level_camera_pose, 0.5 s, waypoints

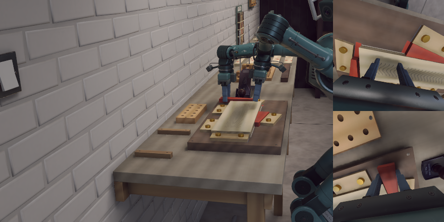R 245 463 1838, 0 100 0, 39 0 92, 39. L 350 429 1685, -17 99 1, -31 -5 -95, 48. Base. Camera 523, -2 27 96, 100 6 0
R561616710500600500539500592039 L588607671483599501469495405048 B500500500

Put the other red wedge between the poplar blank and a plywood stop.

R561619710500600500539500592029
